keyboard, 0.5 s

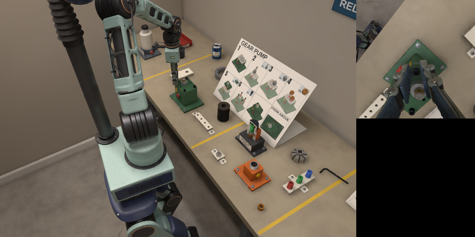R -66 824 1087, 0 100 0, 7 0 100, 19. Base. Camera 1805, -5 71 71, 100 6 0

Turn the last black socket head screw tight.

> s3 q28 x19
